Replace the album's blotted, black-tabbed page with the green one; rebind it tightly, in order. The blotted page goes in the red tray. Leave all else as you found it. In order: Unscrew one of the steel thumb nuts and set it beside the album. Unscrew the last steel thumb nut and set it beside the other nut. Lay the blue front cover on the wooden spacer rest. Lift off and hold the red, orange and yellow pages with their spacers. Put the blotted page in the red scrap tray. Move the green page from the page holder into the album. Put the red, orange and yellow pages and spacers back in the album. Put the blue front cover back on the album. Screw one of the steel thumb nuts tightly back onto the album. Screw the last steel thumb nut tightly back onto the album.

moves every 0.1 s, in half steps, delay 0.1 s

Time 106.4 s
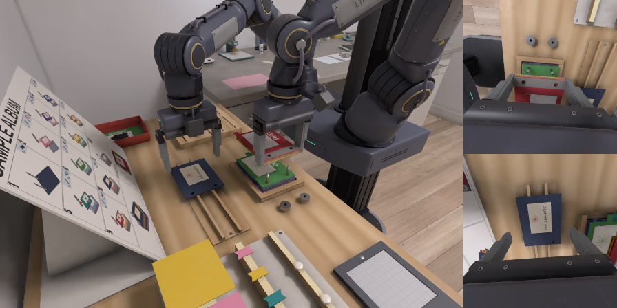C534 R475588372500600500588500547106e510517442 L522582367500600500412500453090e589483377

L500524502
L500530502502500500500
L500528502
L500516502
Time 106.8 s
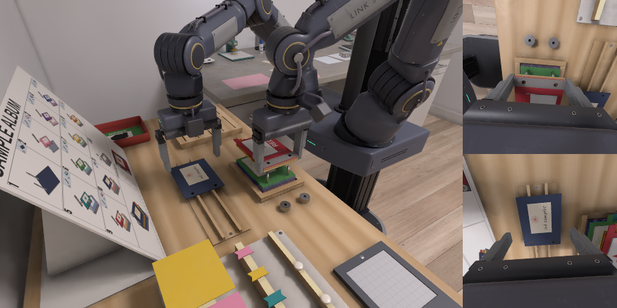C534 R475588372500600500588500547106e510517442 L522587367500600501412501453090e586484376

L502504502
hold
hold
hold
L500502502
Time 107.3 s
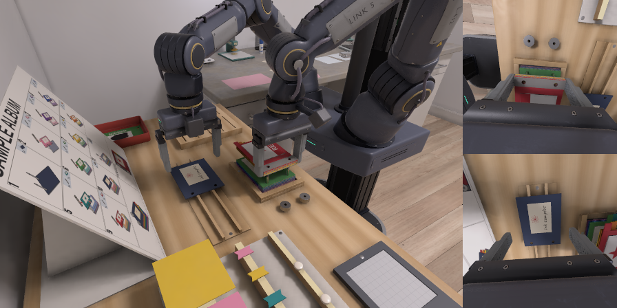C534 R475588372500600500588500547106e510517442 L522588367500600501412501453090e585484375

L500504502
L500506502
L502508502
L502510502
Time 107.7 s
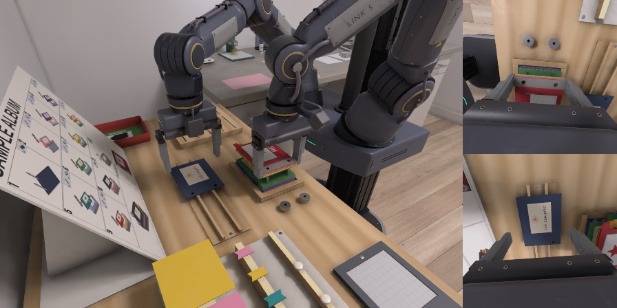C534 R475588372500600500588500547106e510517442 L522590367500600501412501453090e584484375

L500510502
L500508502
L502508502
L502508502
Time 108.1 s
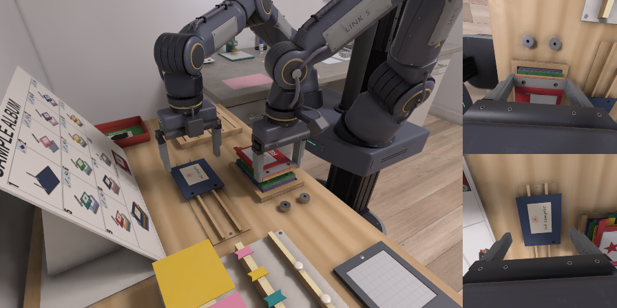C534 R475588372500600500588500547106e510517442 L522592367500600501412501453090e583485375

L500510502
L500510502
L500508502
L502506502
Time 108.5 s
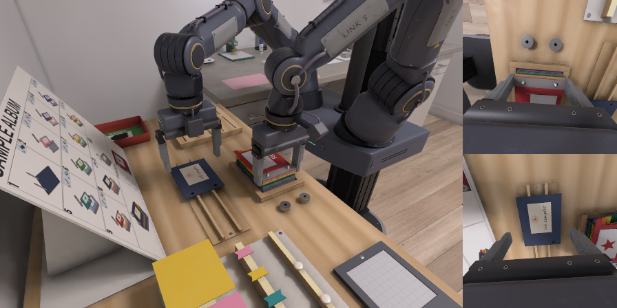C534 R475588372500600500588500547106e510517442 L522595367500600501412501453090e582486374

L502506502
hold
hold
R502510502 L500500504498500500510
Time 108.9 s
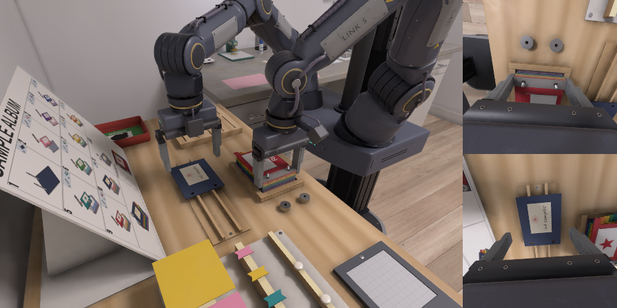C534 R475588372500600500588500547106e510517442 L522596366500600501412500453090e581486374

R502524502
R502542504 L500500504500500500500
R502552504 L500500502
R502544504
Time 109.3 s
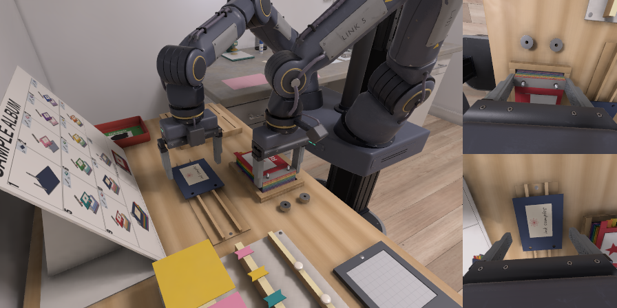C534 R475595373500600500588500547106e509518441 L522596367500600500412500453095e581486374

R502528502
R502514502
hold
R500498502
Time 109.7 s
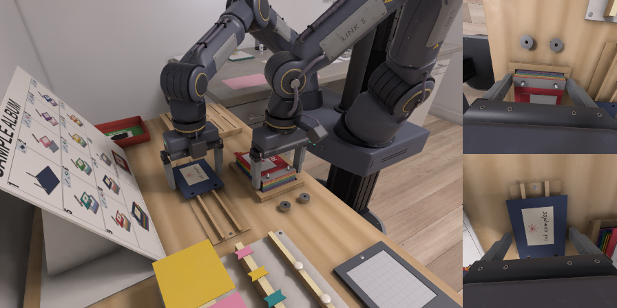C534 R475601373500600500588500547106e509520440 L522596367500600500412500453100e581486374

R500496502500500500482
hold
hold
hold
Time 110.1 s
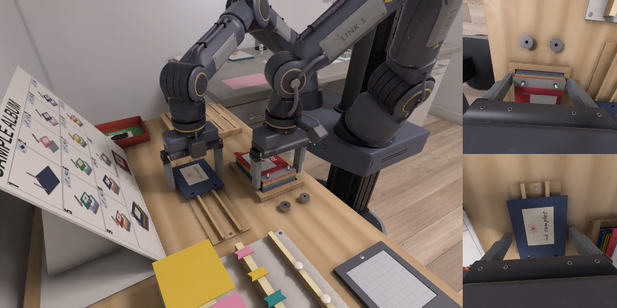C534 R475600373500600500588500547106e509520440 L522596367500600500412500453100e581486374

hold
hold
hold
R502498502500500500495
hold
hold
R500498502
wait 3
L502488502
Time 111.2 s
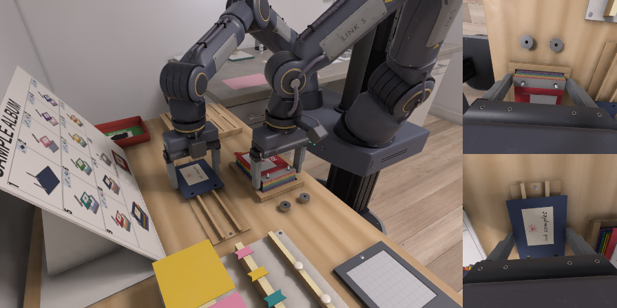C534 R475600373500600500588500547093e509520440 L522596367500600500412500453100e581486374

L502474502
L500456502
L502446498500496500460
R500488502 L512452488500482500460
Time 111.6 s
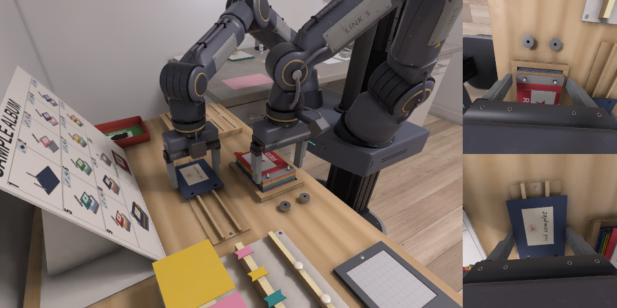C534 R475600373500600500588500547093e509520440 L522591367500600500412500453100e584485375

R502476502 L524466474500464500460
R506456504 L537482455500442500500
R516442506e504476514 L547492441500426500460
R536448510 L555496431500418498470
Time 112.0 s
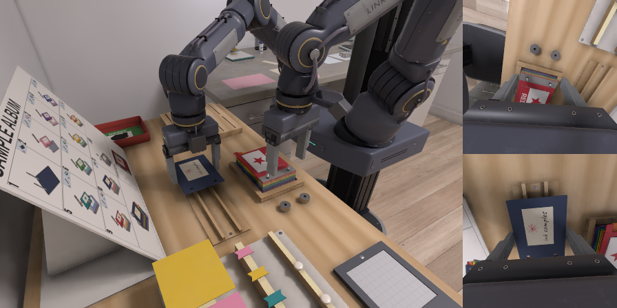C534 R476595373500600500588500547093e509518441 L526584361500600500427500432070e591483377

R556462517 L559496425500414500500
R574480519 L561496423500416500500
R586492523 L559496423500416500500
R592498525 L553498431498416498500
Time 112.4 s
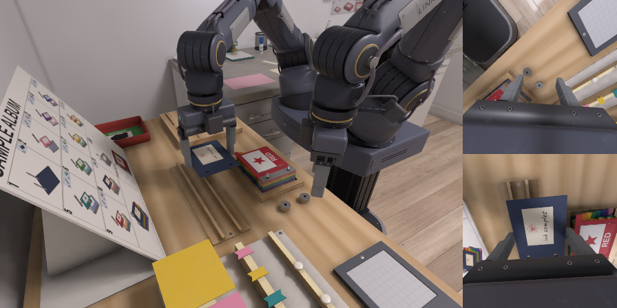C534 R486587375500600500588500547093e514508446 L539583345499600501480501402060e597482377

R590498525 L547498441498422498500
R582498523 L533496460500436500500
R574498519 L522496476500452500500
R554498515 L510498490498474500500
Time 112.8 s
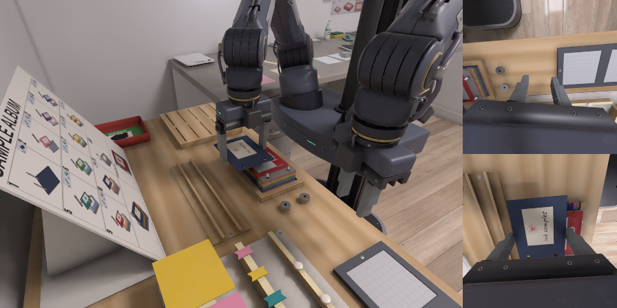C534 R505587380500600500588500547093e522499451 L548583332500600501536501407040e598482376

R534498512 L504498498
hold
R504498502
hold
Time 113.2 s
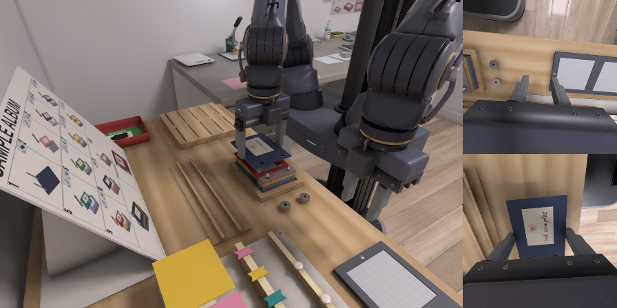C534 R514587382500600500588500547093e526496452 L550583330500600500547500412040e598482376

hold
R506500494
R510502486
R514502480
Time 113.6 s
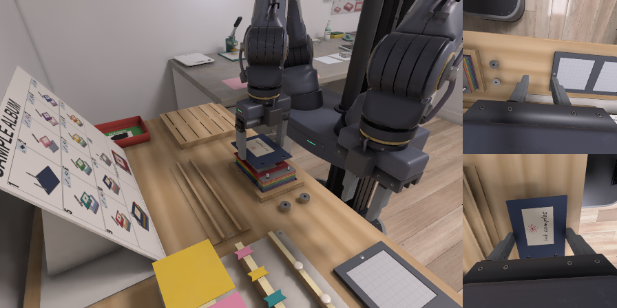C534 R514588381500600500588500547093e526496451 L550583330500600500547500412040e598482376

R514502482
R508506490
R502510496
R500512500
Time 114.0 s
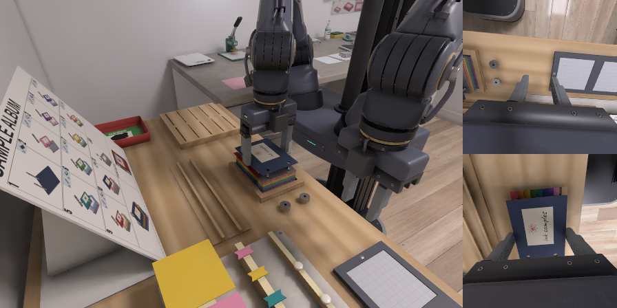C534 R516589377500600500588500547093e527498448 L550583330500600500547500412040e598482376

R500514502
R500514504
R500514504
hold
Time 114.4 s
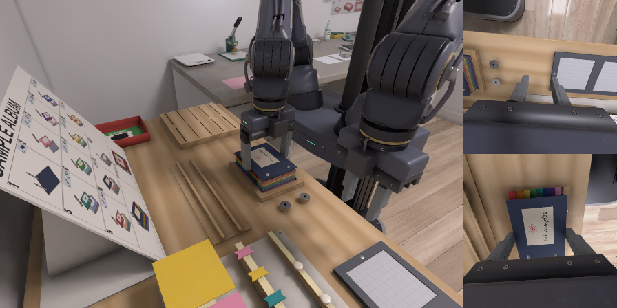C534 R516592377500600500588500547093e527499447 L550583330500600500547500412040e598482376

R502502502
hold
hold
R500498502500498500514
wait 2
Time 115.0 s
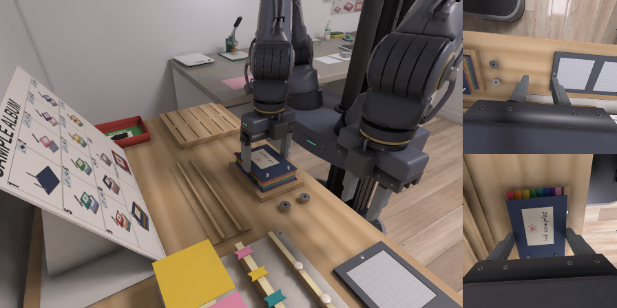C534 R516593377500600500588500548093e527500447 L550583330500600500547500412040e598482376

hold
hold
hold
hold
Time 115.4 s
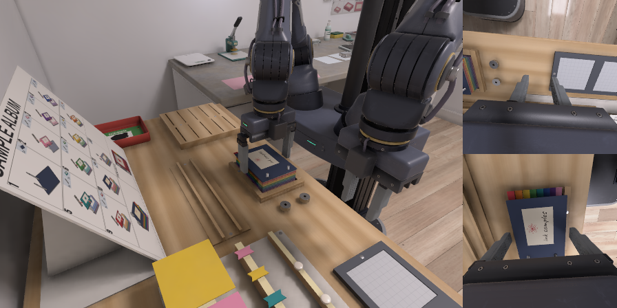C534 R516593377500600501588500548107e527500447 L550583330500600500547500412040e598482376

hold
R500488502
R500474502
R500452506
R498434514498500500503e496478528
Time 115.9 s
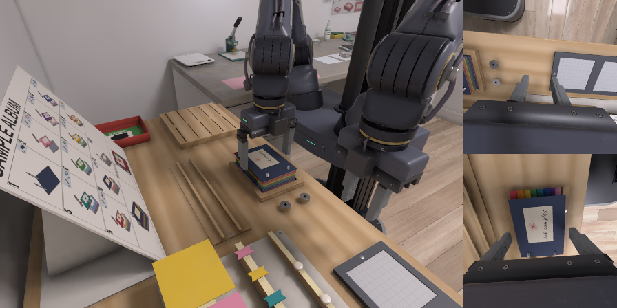C534 R516589377500600501588500548107e527499447 L550583330500600500547500412040e598482376

R490434532
R483446554 L498498504
R477460574 L494500510
R475474586 L490504522
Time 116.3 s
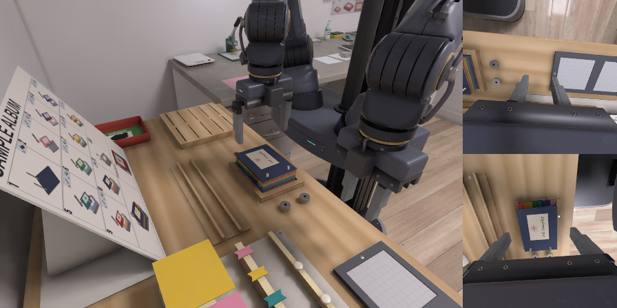C534 R514577385500600499588500548110e526492457 L549583330500600500547500412040e598482376

R471480594 L481508538
R471480596 L471510554
R469480596 L463516571
R469480594 L459518577
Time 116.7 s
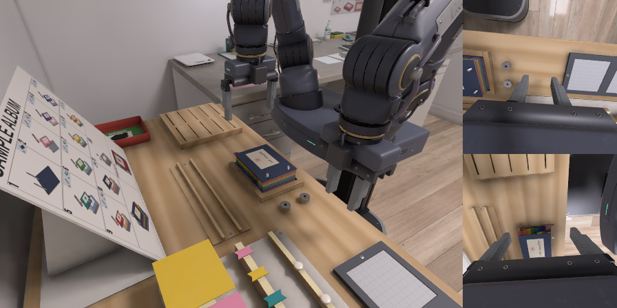C534 R507572405500600499588500548110e525485474 L544585339500600500547500412040e597482377

R469480594 L461516571
R471480596 L465514564
R471480596 L477510546
R471480594 L486504528
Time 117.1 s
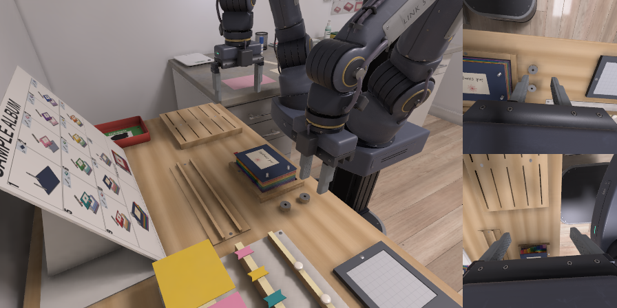C534 R501568425500600499588500548110e526480491 L536589353500600500547500412040e594482378

R473482586 L494500514
R479484574
R485488554
R490492534
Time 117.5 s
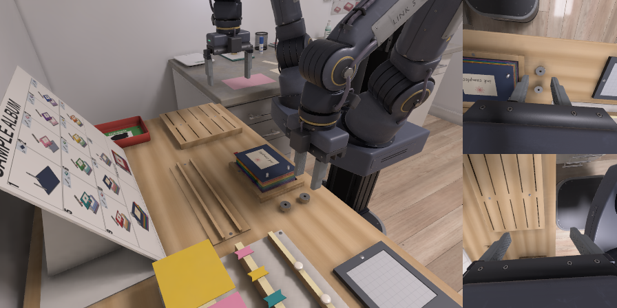C534 R495565443500600499588500548110e530479506 L535589356500600500547500412040e592482379

R496496516
hold
hold
hold
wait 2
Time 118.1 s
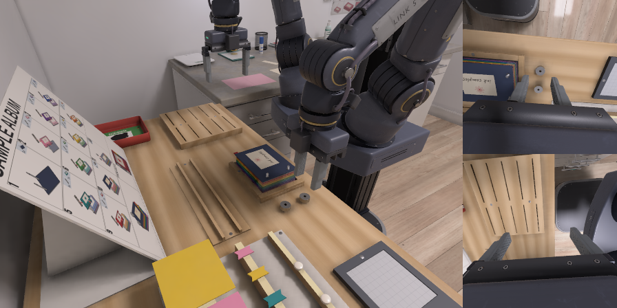C534 R494564445500600500588500548110e531479509 L535589356500600500547500412040e592482379

R502500500
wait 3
L500512500500500500496
L502526500
L502544502
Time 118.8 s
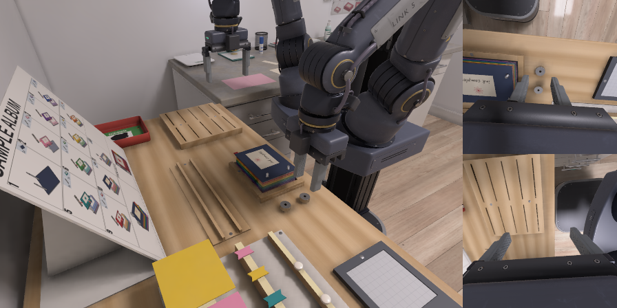C534 R494564445500600500588500548110e531479509 L535591356500600500547500412040e592482378

L502554502
L502548502
L502530502
L502512502
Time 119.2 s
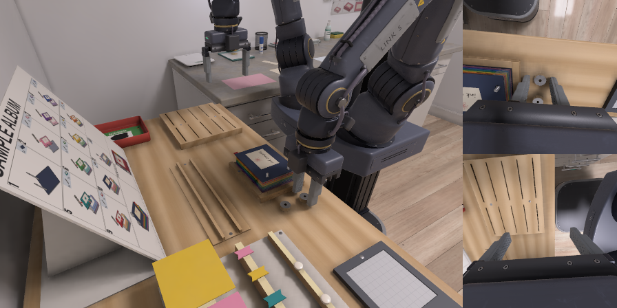C534 R494564445500600500588500548110e531479509 L535601356500600500547500412036e585484376

hold
hold
L500498502500500500475
hold
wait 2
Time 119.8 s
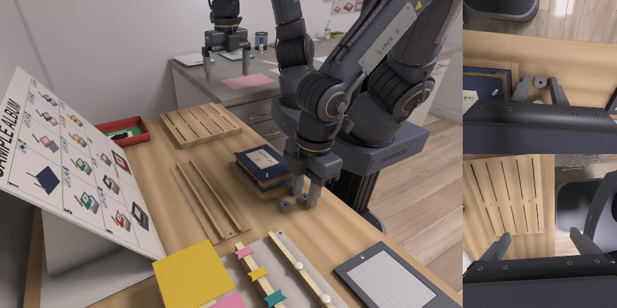C534 R494564445500600500588500548110e531479509 L535602356500600500547500412036e583485375

hold
hold
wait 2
L502496500
L502492500500496500500
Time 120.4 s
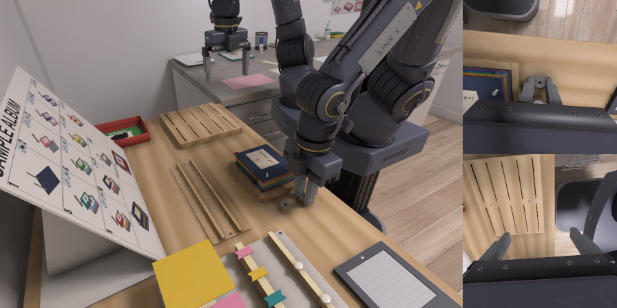C534 R494564445500600500588500548110e531479509 L535602356500600500547500412019e583485375

L502484502500478500500
L500478502500458500500
L500470500500432500500
L500464500500410500500
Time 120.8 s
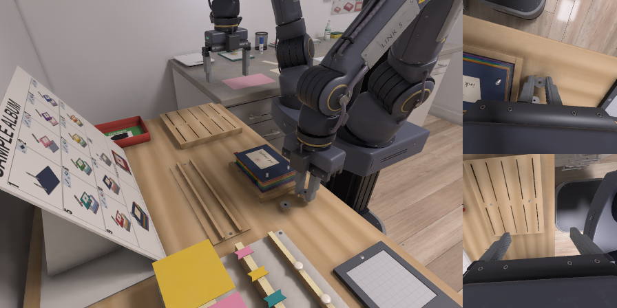C534 R494564445500600500588500548110e531479509 L535599356500600500565500424019e585484377

L502458500500400500500
L502454502500400500500
L500456506500402500500
L496458508500400500500
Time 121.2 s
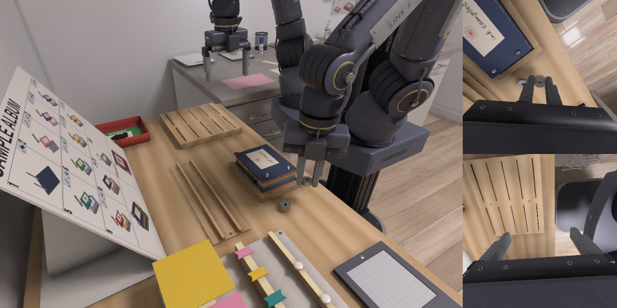C534 R494564445500600500588500548110e531479509 L535590356500600500599500488019e589481381

L494462514500400500500
L490468522500400500500e504490524
L486478530500402500500
L484486536500400500500
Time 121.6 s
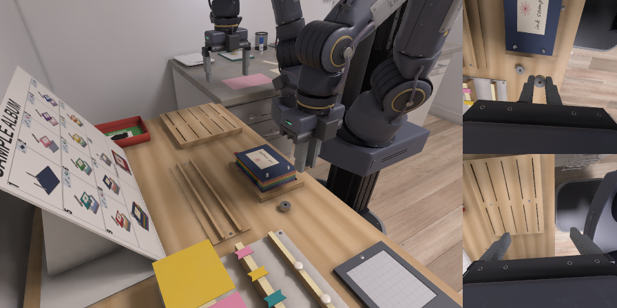C534 R494564445500600500588500548110e531479509 L533582360500600500581500559019e592479386

L484494536500400500500
L484498534500400500500
L488498528500402500500
L490498524500402500500
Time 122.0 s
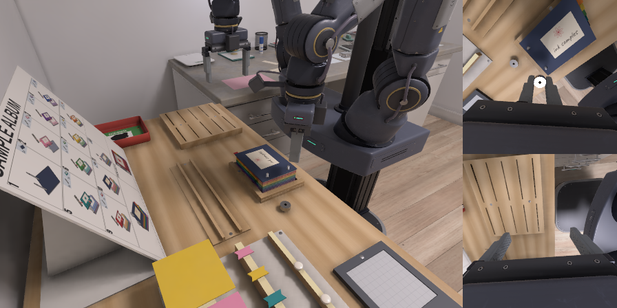C534 R494564445500600500588500548110e531479509 L530581367500600500520500598019e589478391

L494500516500422500500e480498532
L496500510500444500500e479498538
L500498504500470500500e486498528
hold
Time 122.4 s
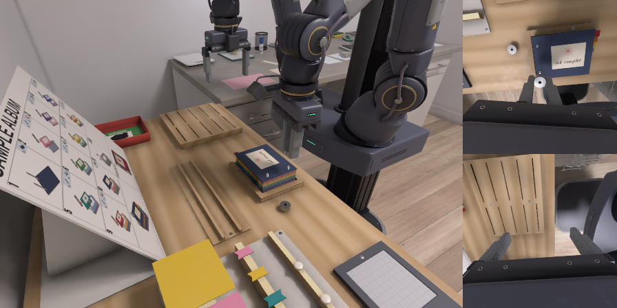C534 R494564445500600500588500548110e531479509 L528581370500600500468500595019e585477398

L502498500500498500500
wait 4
L502500500
hold
hold
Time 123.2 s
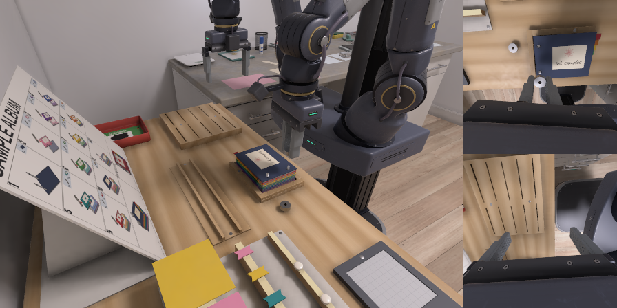C534 R494564445500600500588500548110e531479509 L528581370501600500466500594019e585477399

hold
L502510502
L502520502e480502508
L502524502e474504512
L502522500e476504512
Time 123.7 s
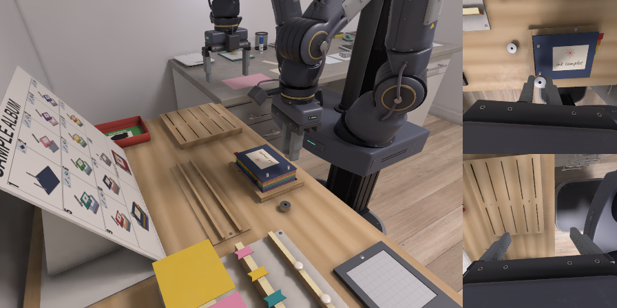C534 R494564445500600500588500548110e531479509 L528584370501600500466500594019e582478400

L502520500e478506512
L502518502e480504510
L502516502e480504510
L500512500e482504510
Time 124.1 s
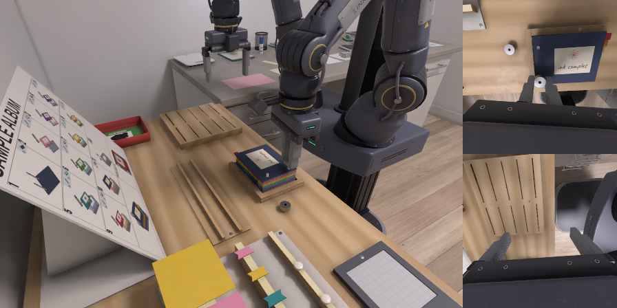C534 R494564445500600500588500548110e531479509 L528589370501600500466500594019e578479402

L500506500
hold
hold
L500502500500546500500e500500498
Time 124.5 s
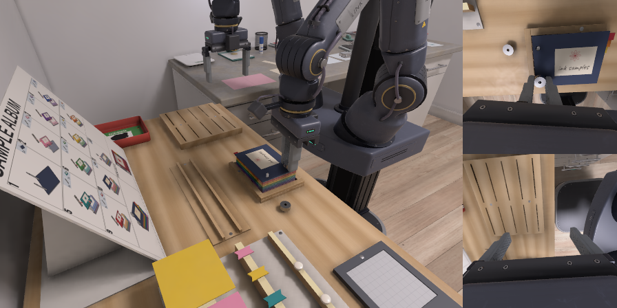C534 R494564445500600500588500548110e531479509 L528590370501600500466500594019e576479404

L500502500500594500500
L502504502500612502500
L502504502500612502500
L500502502500614500500
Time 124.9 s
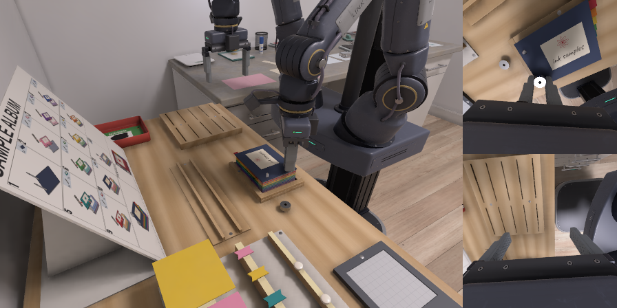C534 R494564445500600500588500548110e531479509 L528590370500600500519500598019e578479400

L500502502500612500500
L502502502500612500500
L502502504500612500500
L502502504502614500500
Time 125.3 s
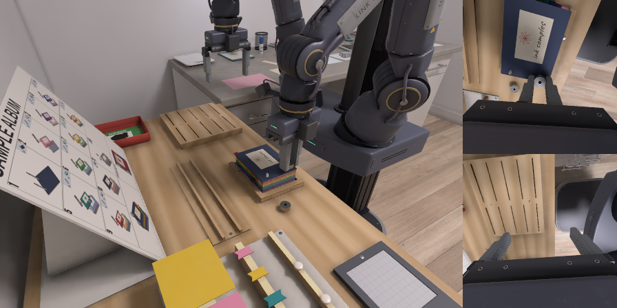C534 R494565445500600500588500548110e531479509 L528590369500600499586501551019e582479393

L502502504502614500500
L502502504500612500500
L502502504500614500500
L504502504500614498500
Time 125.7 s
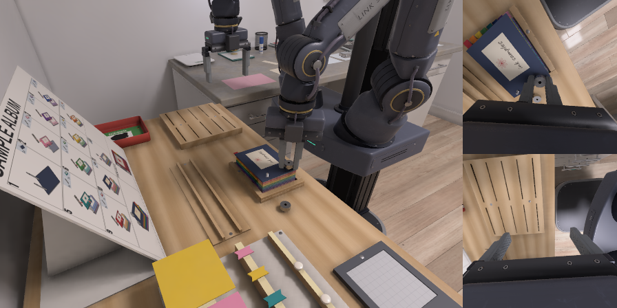C534 R494564445500600500588500548110e531479509 L528590369499600499596501471019e585480387

L504502504500614498500
L504502502500614500500
L504502502500614500500
L504502502500612498500
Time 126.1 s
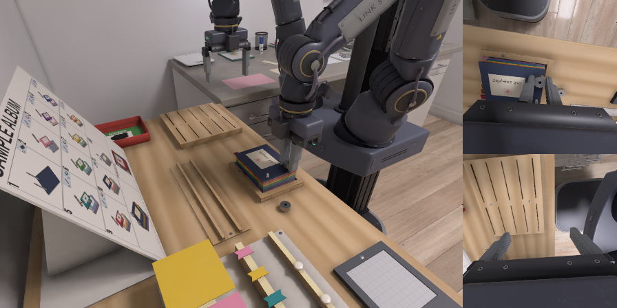C534 R494564445500600500588500548110e531479509 L528590370499600500542500409019e587481383

L504502502500612498500
L504502502500614500500
L504502500500614500500
L504502500500614500500
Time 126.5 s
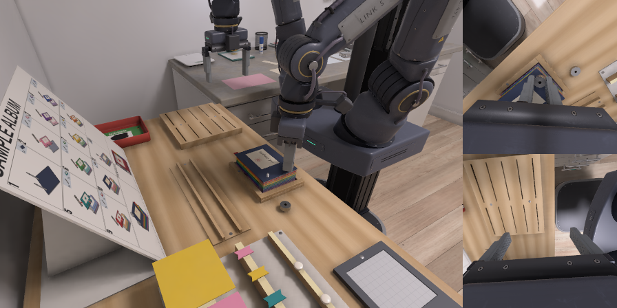C534 R494564445500600500588500548110e531479509 L528590370499600500461500408019e588482380

L504502500498614500500
L502502500498614500500
L502502500500614500500
L502502498500614500500
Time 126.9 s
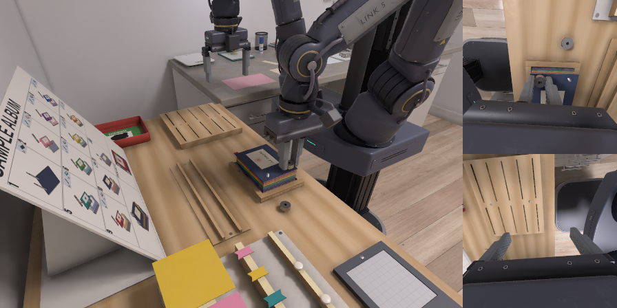C534 R494564445500600500588500548110e531479509 L528590370500600500405500468019e589483377

L502502498498614500500
L502502498498614500500
L500502498500614500500
L500502500500616500500
